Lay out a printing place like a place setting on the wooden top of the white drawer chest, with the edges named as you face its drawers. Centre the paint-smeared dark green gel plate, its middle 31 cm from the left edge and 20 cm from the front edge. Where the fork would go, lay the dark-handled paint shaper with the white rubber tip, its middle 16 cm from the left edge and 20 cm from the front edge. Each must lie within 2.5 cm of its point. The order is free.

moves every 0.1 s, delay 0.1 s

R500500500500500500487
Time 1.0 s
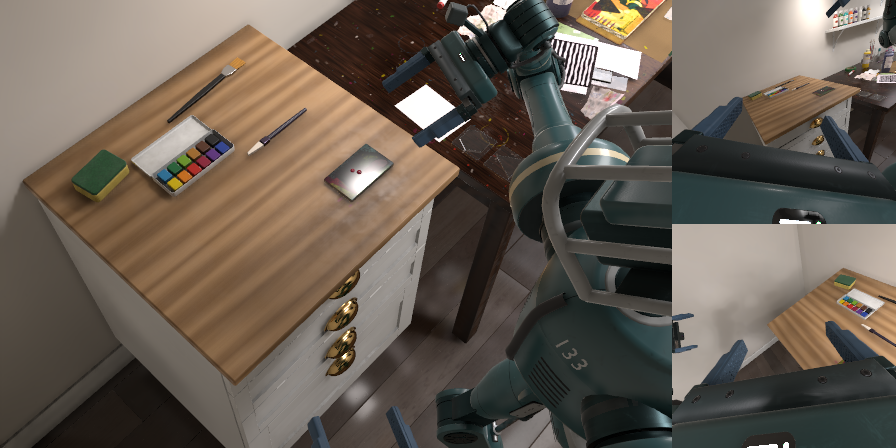C557 R524711433420551469468507594110e588745489 L507743332467507594586543527110e575791259

R499506506501499498500
R497515516503497496500
R496525525505494494500
R495534531507492491500
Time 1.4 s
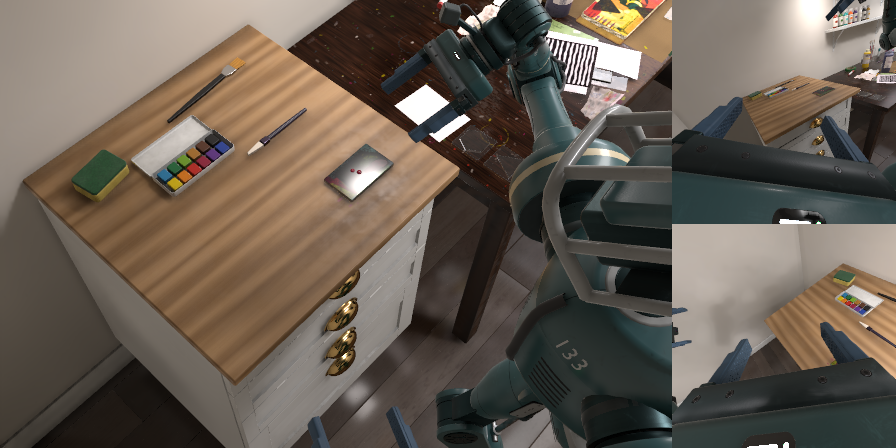C557 R523717439424556467464505593097e590751487 L507743332467507594586543527110e575791259

R495539533508492490500
R495542533508492490500
R496543532508492490500
R497544531508492490500e514510494
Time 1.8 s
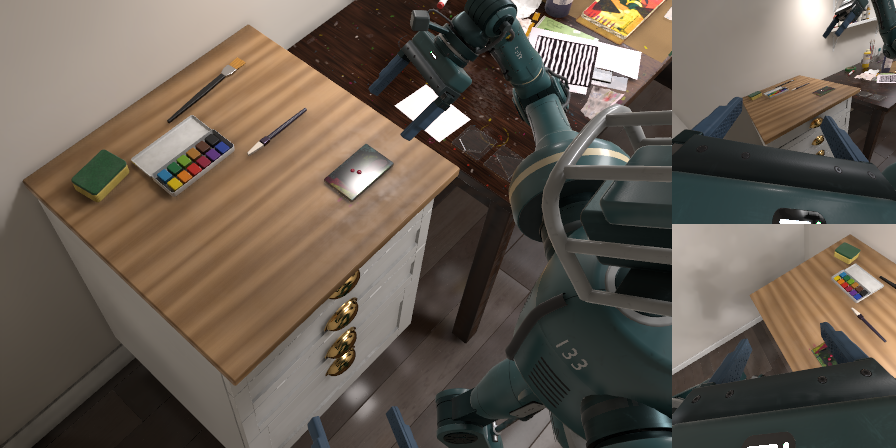C557 R521734453437570465453501588097e595759483 L507743332467507594586543527110e575791259

R497544529508492490500e515504496
R497545528508492490500e518497498
R497546528509491490500e516493500
R497547527509491490500
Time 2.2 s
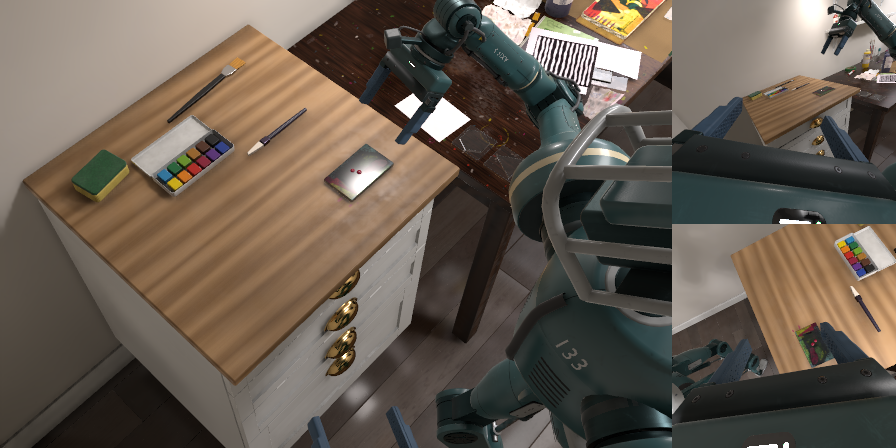C557 R519755466454583467441499580097e601759482 L507743332467507594586543527110e575791259

R496546525508492490500
R495547524508492490500
R494547522508492491500
R493547520508492491500
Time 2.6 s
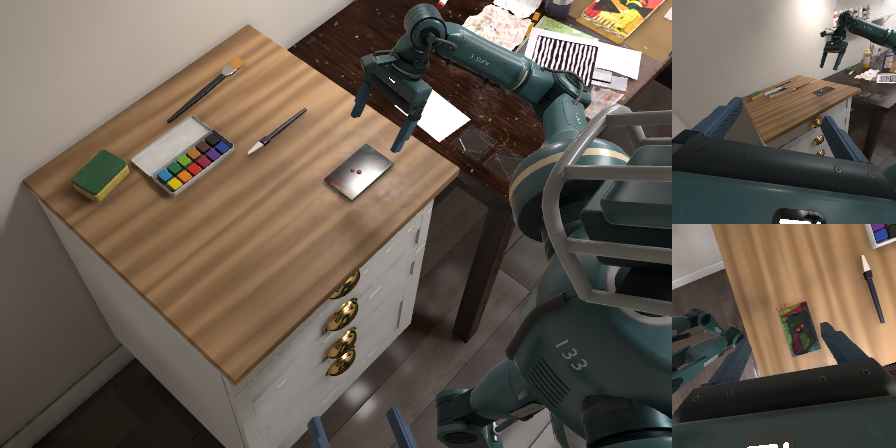C557 R517773475468590472432499574097e602757483 L507743332467507594586543527110e575791259

R494540515507493492500
R494531510506495494500
R496519505504497496500
hold
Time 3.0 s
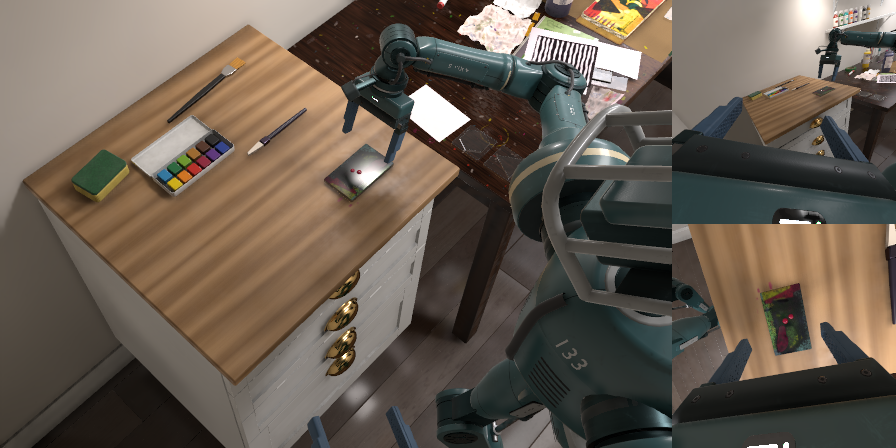C557 R514787480479595477426500568097e599753486 L507743332467507594586543527110e575791259

hold
hold
R500500500
hold
Re499506498
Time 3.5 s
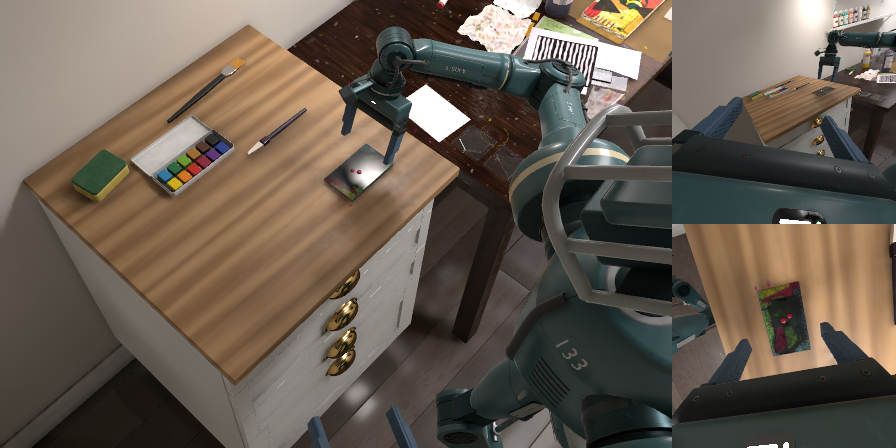C557 R514787480479595478427500568097e599753486 L507743332467507594586543527110e575791259

Re496513496
Re494518494
Re494517493
hold
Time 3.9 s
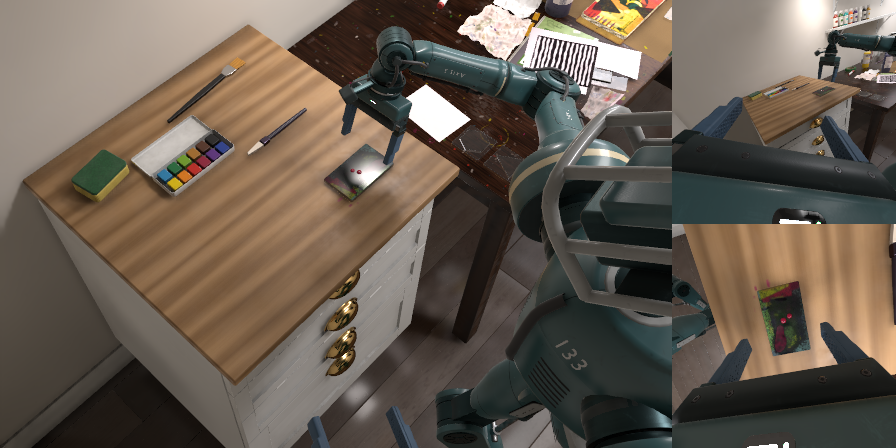C557 R514786480479595477427500568097e597759483 L507743332467507594586543527110e575791259

hold
hold
hold
R496513496500500500496
R493527493
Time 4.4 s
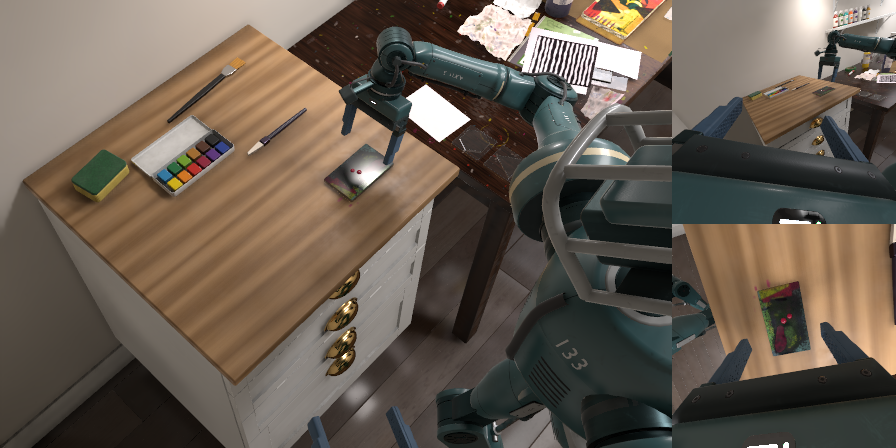C557 R514787480479595478427500568096e597760483 L507743332467507594586543527110e575791259

R492532492
R493529493
R496522495
R498513498500500501460
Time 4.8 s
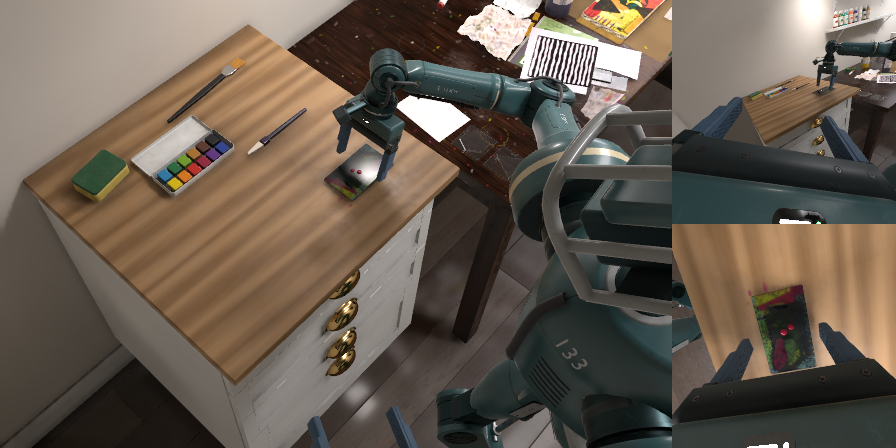C557 R511800476479595478427500568093e597762482 L507743332467507594586543527110e575791259

R499506499500500501460
R499502499500500500460
R500501498500500499460
R500500498500500500490
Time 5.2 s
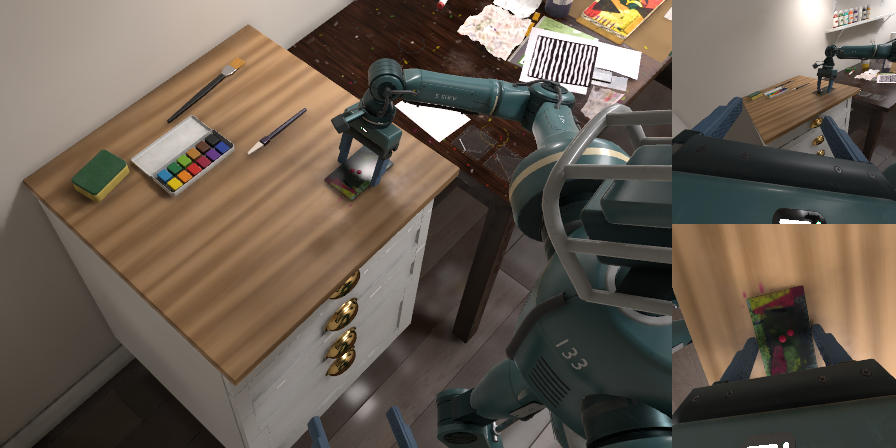C557 R511802476479595478427500568071e597762482 L507743332467507594586543527110e575791259

R500500499500500500490
R500499500499500500490
R499491500499500500490
R498482499500500500500
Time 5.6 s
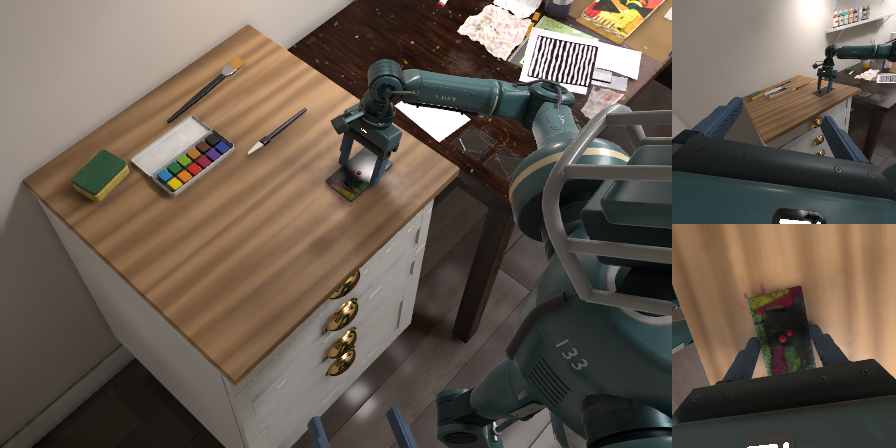C557 R511801476479595477427500568070e597762482 L507743332467507594586543527110e575791259

R494475497
R491475496
R493483498
hold
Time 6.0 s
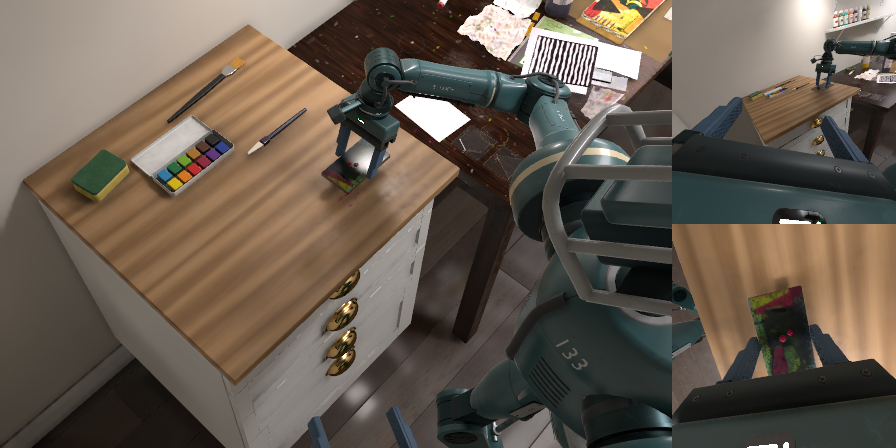C557 R508791475479595478427500568070e593758484 L507743332467507594586543527110e575791259

R500499500
hold
R497499499
R486497493
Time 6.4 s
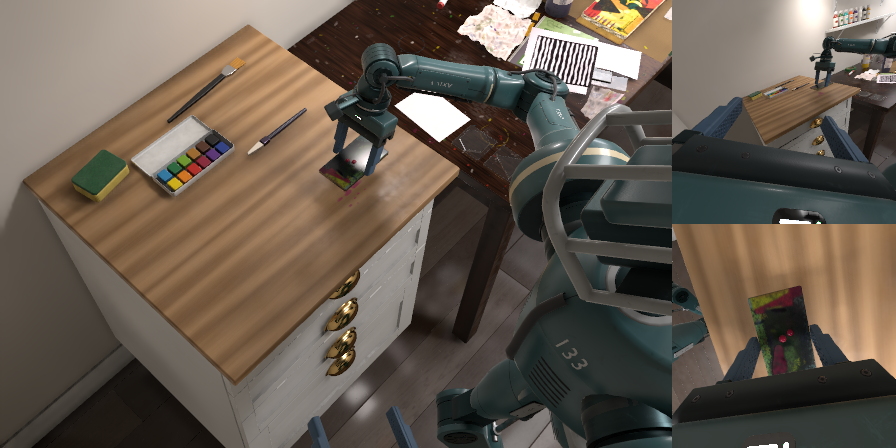C557 R507791474479595477427500568070e593758484 L507743332467507594586543527110e575791259

R474495488e477484508
R469496485e472479508
R469497486
R470498487
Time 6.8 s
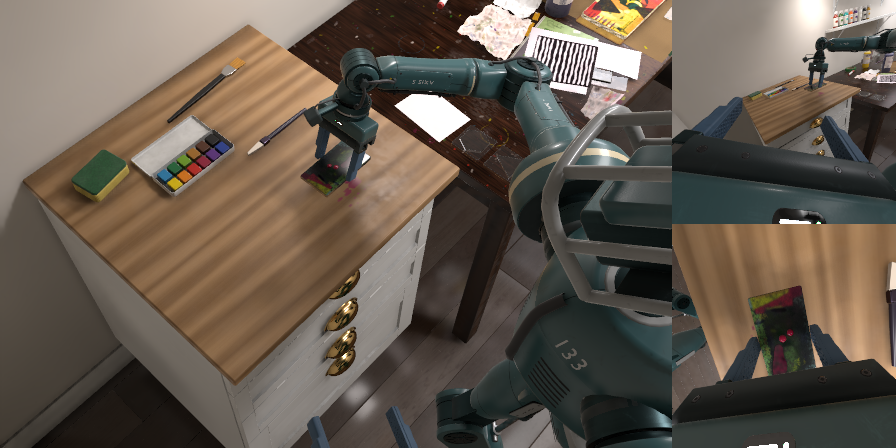C557 R496790469480595478427500568070e582749488 L507743332467507594586543527110e575791259

R469500487e469507494
R466503485e464524486
R464507482
R464514482
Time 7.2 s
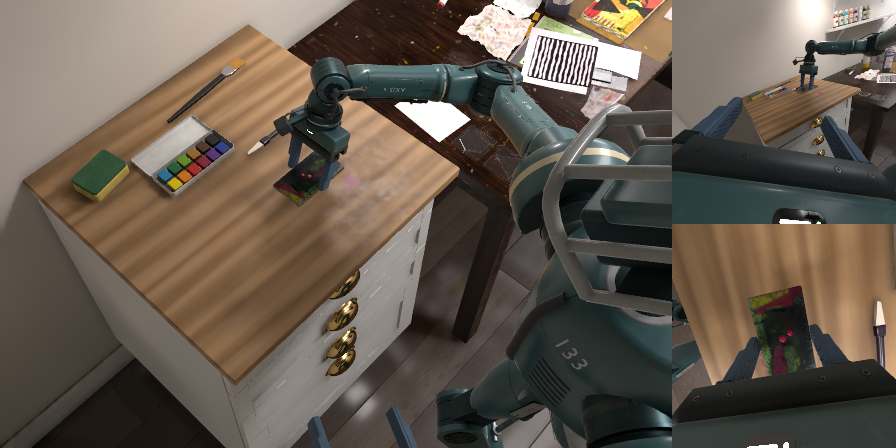C557 R483791463479595477427501568070e567755483 L507743332467507594586543527110e575791259

R467521484
R478524489
R489520495
R497514499
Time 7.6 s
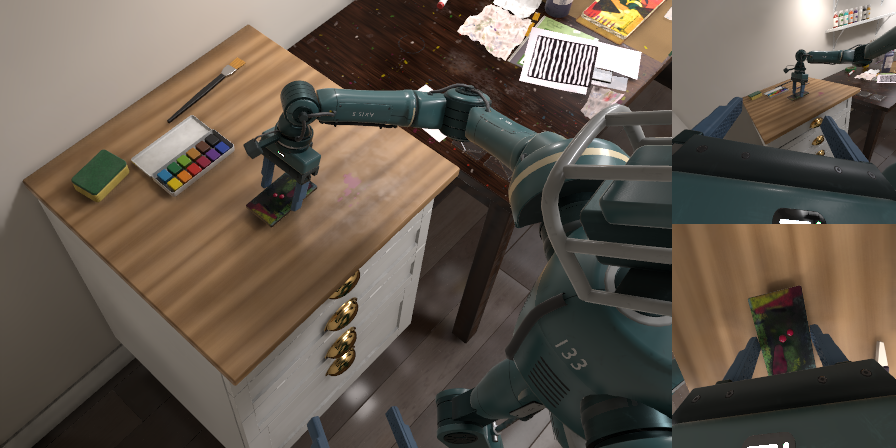C557 R473799459479595477427500568070e558761477 L507743332467507594586543527110e575791259

R499509500500499500527
hold
R500502500
hold
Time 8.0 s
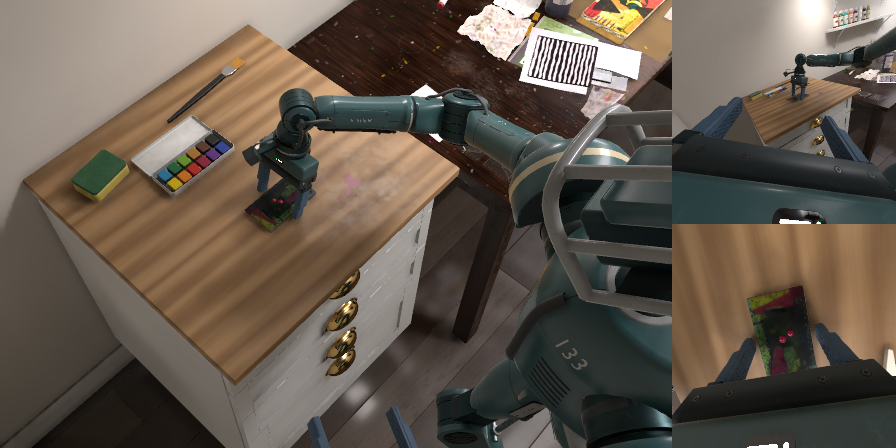C557 R472802458479595477426500568093e558762476 L507743332467507594586543527110e575791259

hold
hold
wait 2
R500487503
R500473508500501501460
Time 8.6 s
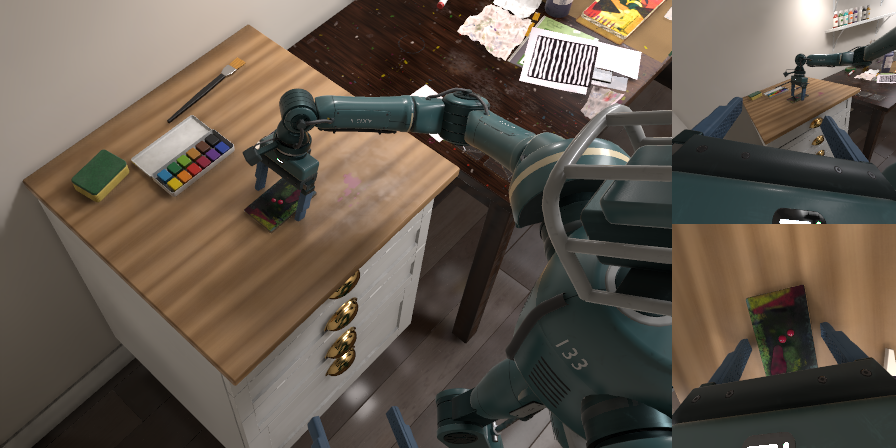C557 R473800459479595477426500568097e558761477 L507743332467507594586543527110e575791259

R500465521500501502460
R500466532500500503460
R500472543501500503461
R500479548501500503500e501487506
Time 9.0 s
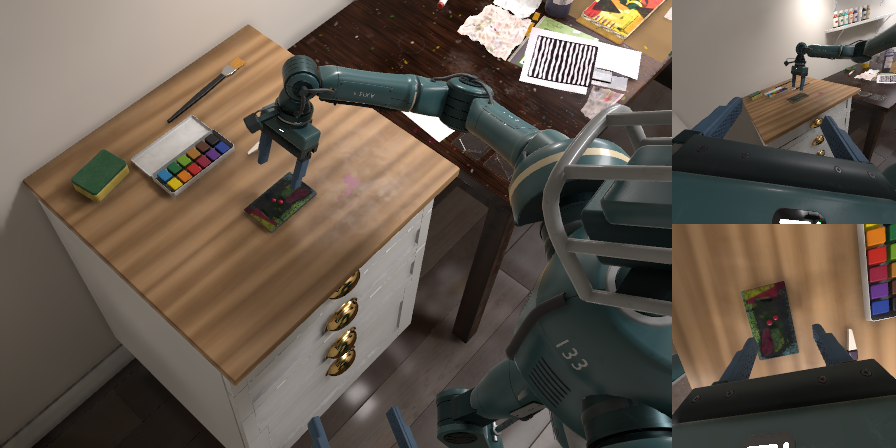C557 R473786471475594478427497568068e559754480 L507743332467507594586543527110e575791259

R501488551501500502500e499490504
R501494552501500502500e497490503
R501500552501500502500e495491501
R501504550501500503500e492493499
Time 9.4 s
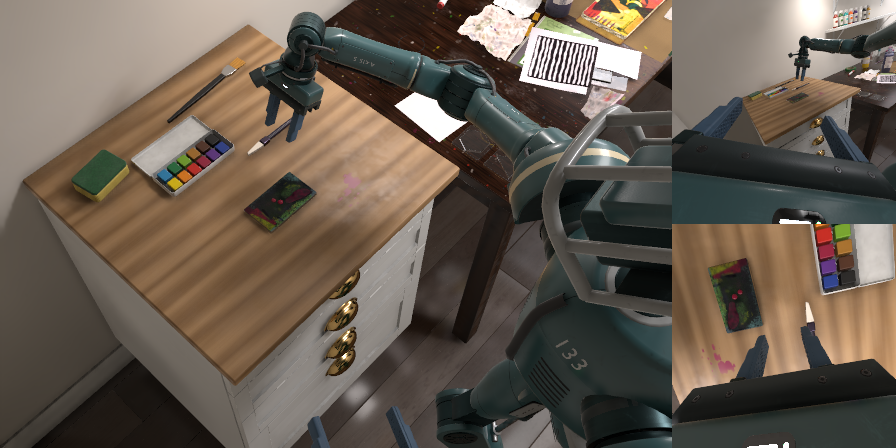C557 R473783495472593478427494568047e558750481 L507743332467507594586543527110e575791259

R501508541
R500509529501500502500
R500506515
hold
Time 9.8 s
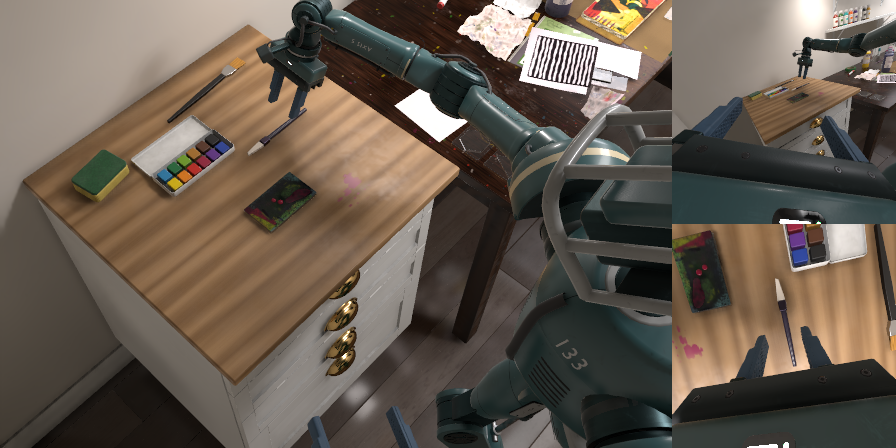C557 R473786506469593479427492568047e555748481 L507743332467507594586543527110e575791259

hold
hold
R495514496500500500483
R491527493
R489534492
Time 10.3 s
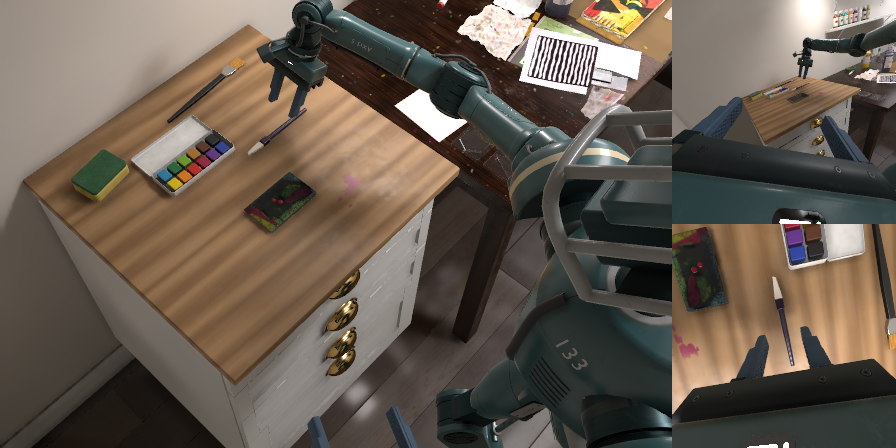C557 R472789505469593479427491568037e554750479 L507743332467507594586543527110e575791259

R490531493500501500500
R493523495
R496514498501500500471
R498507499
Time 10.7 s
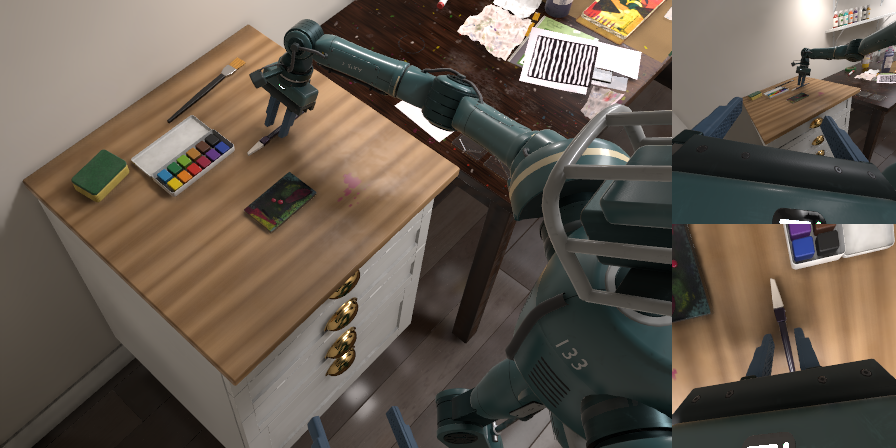C557 R469801503469593479428491569026e551754477 L507743332467507594586543527110e575791259

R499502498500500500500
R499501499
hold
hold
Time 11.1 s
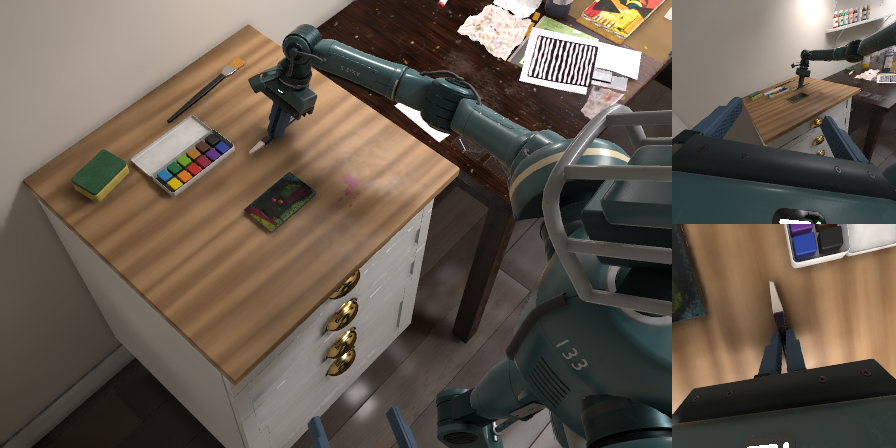C557 R468802502469593480428491569008e551754476 L507743332467507594586543527110e575791259

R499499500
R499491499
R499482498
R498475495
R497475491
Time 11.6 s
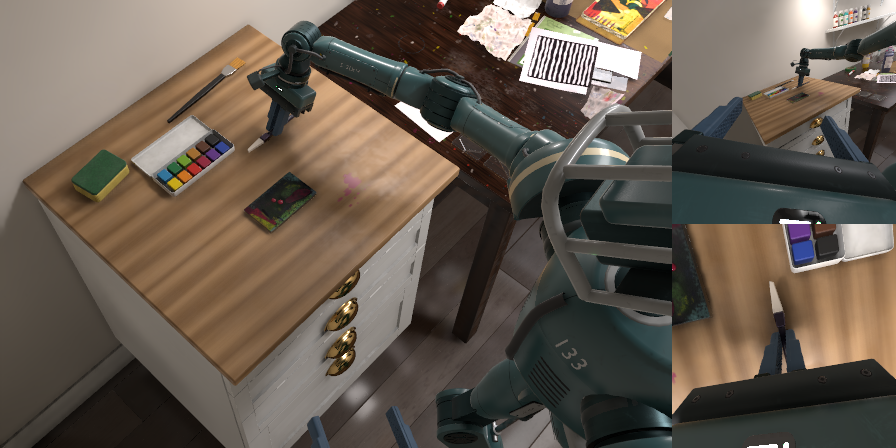C557 R468797502469593480428491569008e551752477 L507743332467507594586543527110e575791259

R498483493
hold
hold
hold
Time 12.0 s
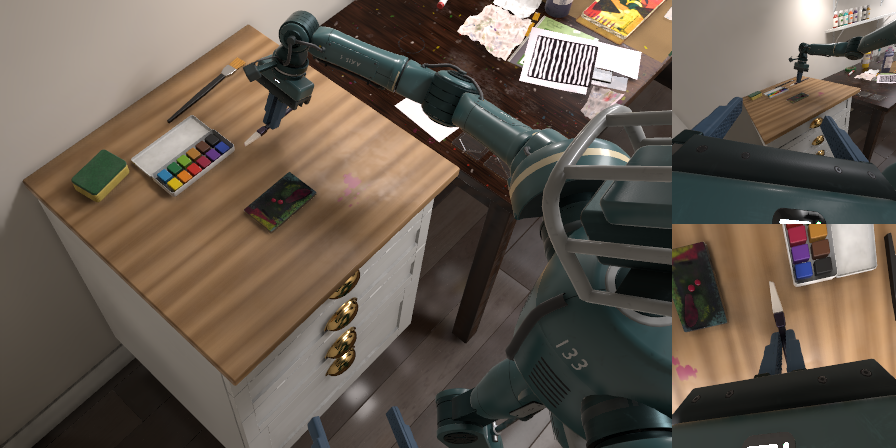C557 R467791499469593480428491569008e551751478 L507743332467507594586543527110e575791259

R497498491500506500500
R494496482500512500500
R492494475499516500500
R491494472499518500500e503510498
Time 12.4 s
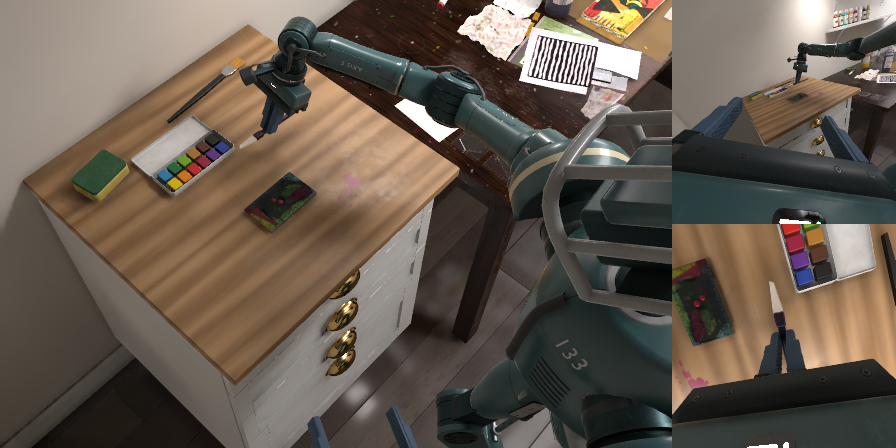C557 R465789491467593485441492580008e554753478 L507743332467507594586543527110e575791259

R490495470499519499500
R490496469498520499500
R490496469498520500500
R491497469499520500500
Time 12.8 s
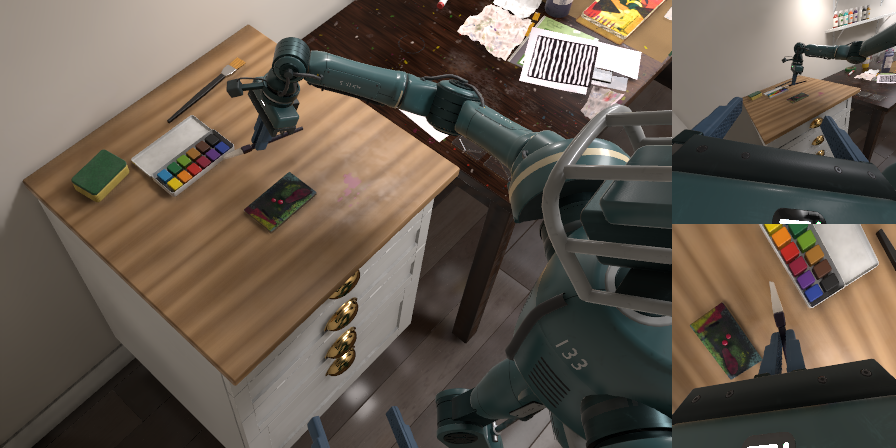C557 R461788479464593493466494594008e553757476 L507743332467507594586543527110e575791259

R491498470499519500500
R490498470498519500500
R490498469498520500500
R490499469499520500500
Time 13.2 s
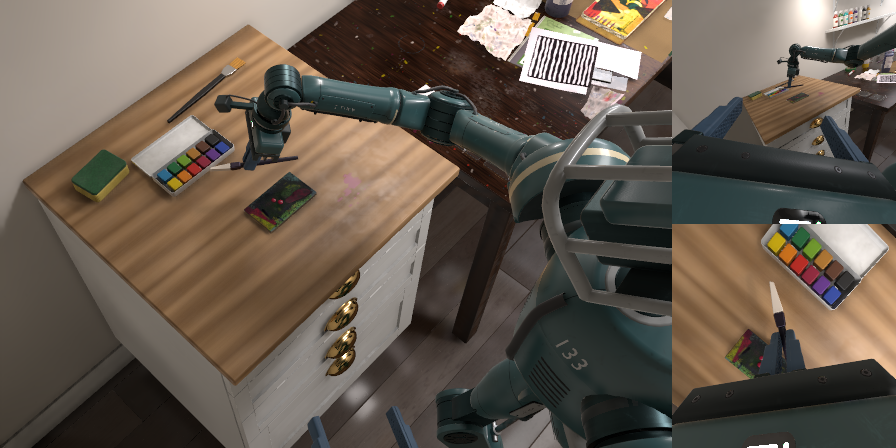C557 R457787468464593500490497599008e549760472 L507743332467507594586543527110e575791259

R490500469499520500500
R490501470499520500500
R491502470499520500500
R491504469499519501500
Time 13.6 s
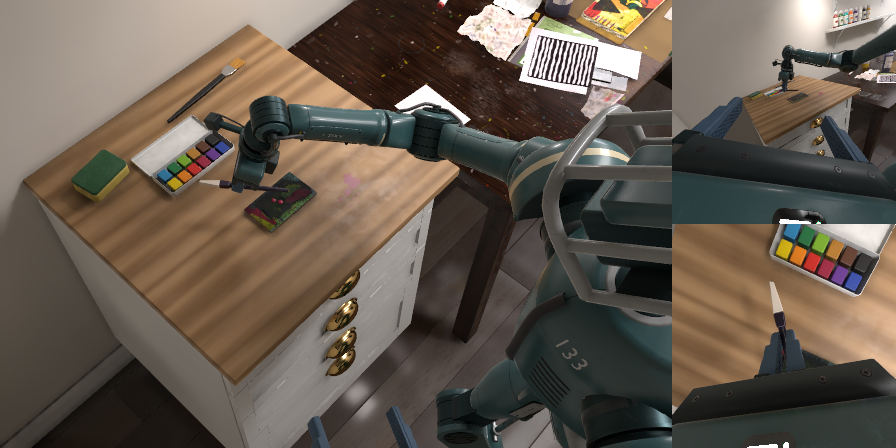C557 R453788453466593510522498597008e541763465 L507743332467507594586543527110e575791259

R490505469499519501500e483504480
R490507470499520501500e482498483
R491509471499520501500e483493487
R492512472498519501500e484493487
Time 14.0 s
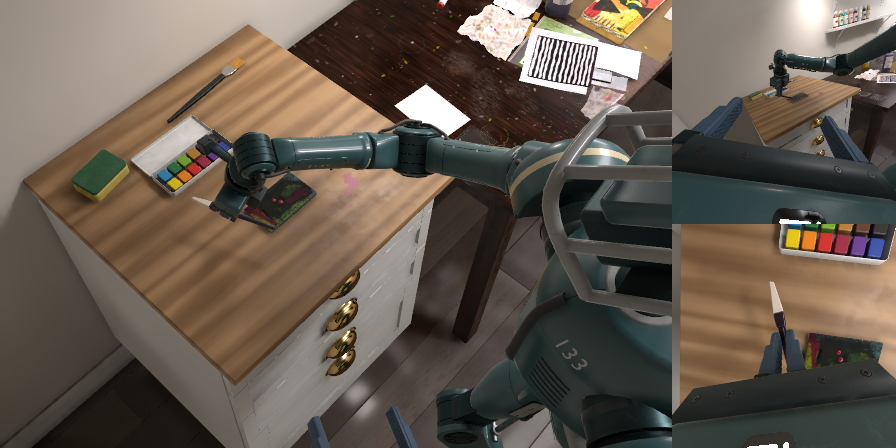C557 R449791442468593517546499589008e534763458 L507743332467507594586543527110e575791259

R493515475498518501500e486495486
R494518479499517501500e488498485
R496518487499513501500e492501488
R497516492499508500500
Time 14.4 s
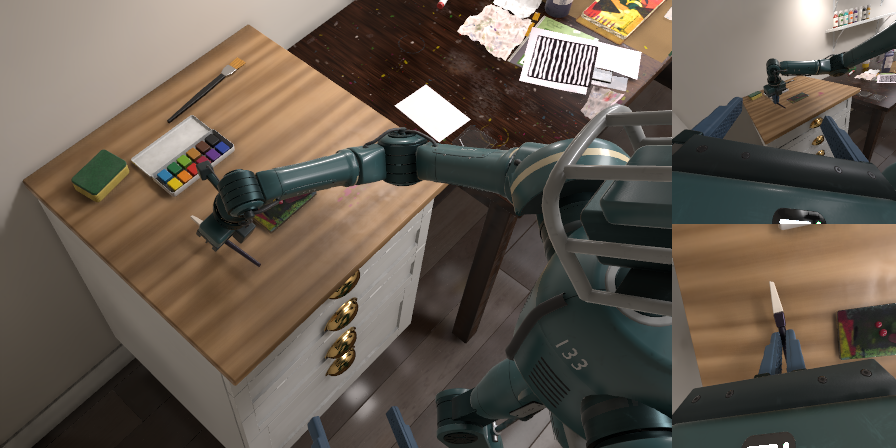C557 R446798433472593523567502575008e529762452 L507743332467507594586543527110e575791259

R499512496
R500509498500501500528
R500505500
hold
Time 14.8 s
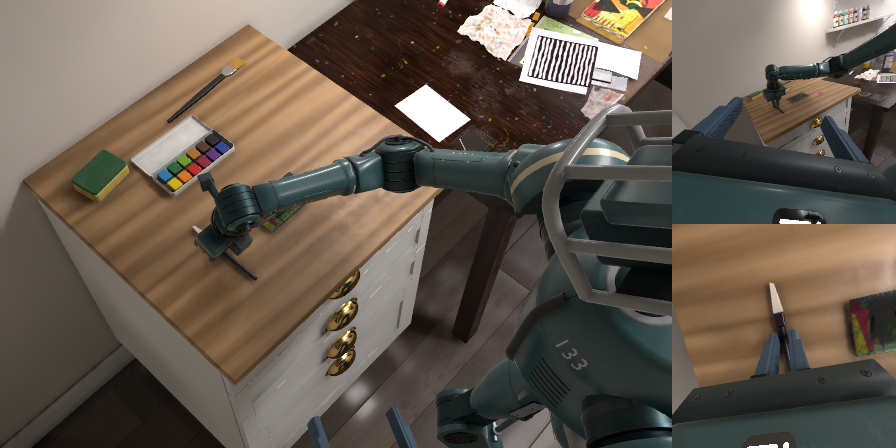C557 R446801433473593523568502573023e529763450 L507743332467507594586543527110e575791259

R500501500
hold
hold
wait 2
R501488500
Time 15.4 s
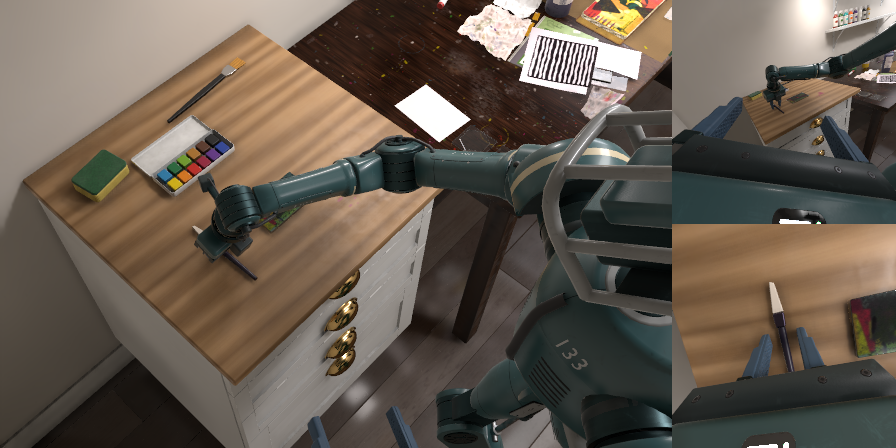C557 R446802433473593523568502573036e529763450 L507743332467507594586543527110e575791259

R502474500500500501540e497485509
R506461500501500503540e499481515
R511456499501501505540e502480519
R519456497500501505540e506482521
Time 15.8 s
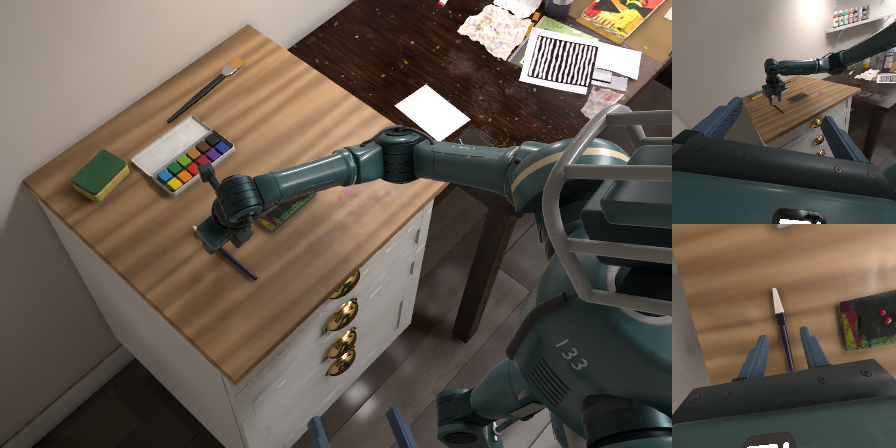C557 R449788432469592524568504573057e529756456 L507743332467507594586543527110e575791259

R524461497500500505540e509482523
R525471497501500504540e510484521
R521481498501500503535e508488515
R513491498
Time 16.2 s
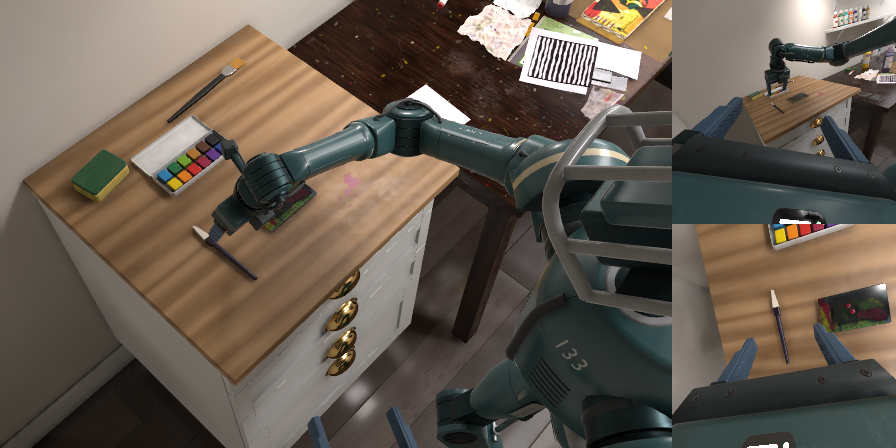C557 R459775431463589525568508573093e533750464 L507743332467507594586543527110e575791259

hold
hold
hold
hold
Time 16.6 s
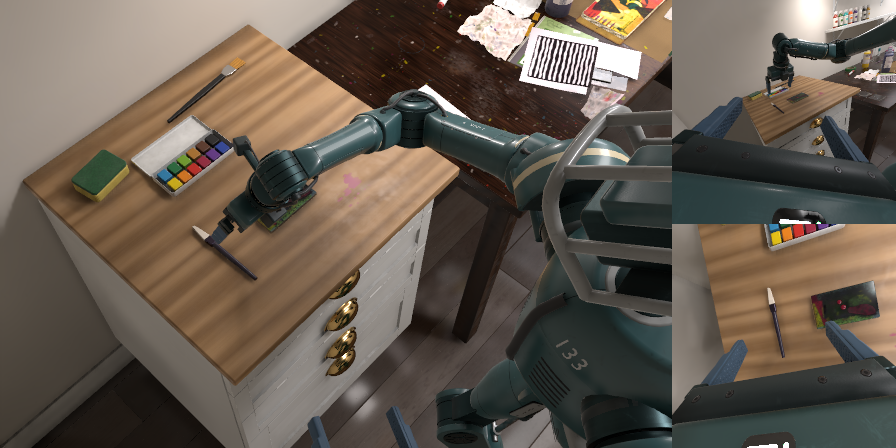C557 R460774431463589525568508573110e533750465 L507743332467507594586543527110e575791259

hold
hold
hold
hold
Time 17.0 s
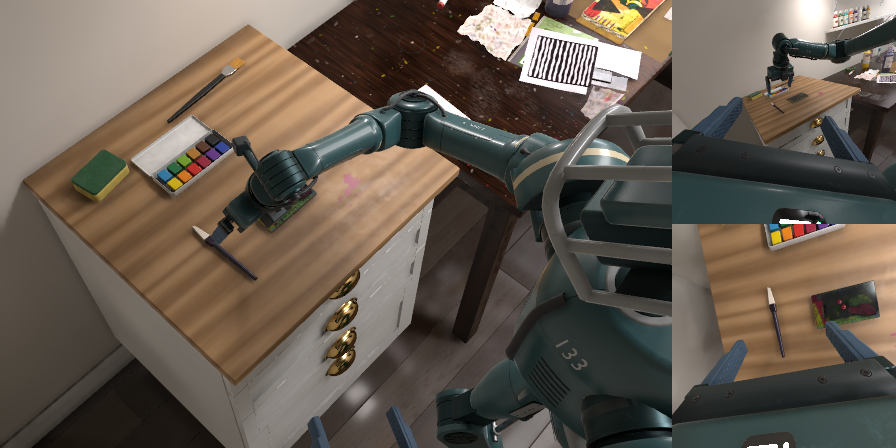C557 R460774431463590525568508573110e533750465 L507743332467507594586543527110e575791259

hold
hold
hold
hold
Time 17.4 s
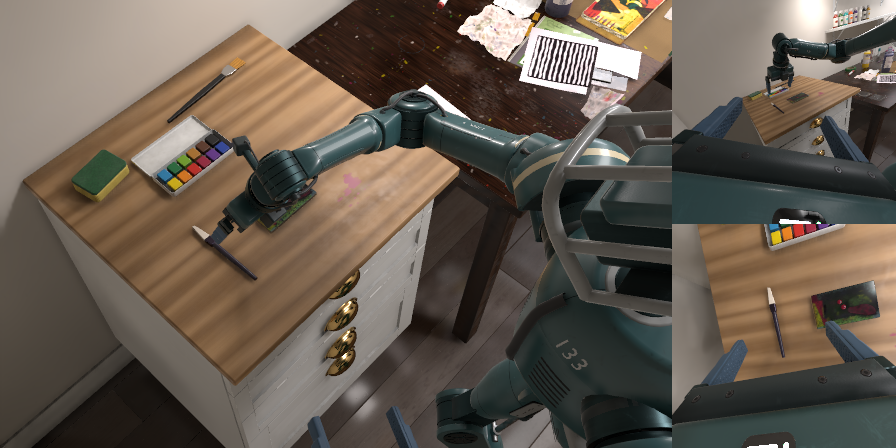C557 R460774431463589525568508573110e533750465 L507743332467507594586543527110e575791259

done
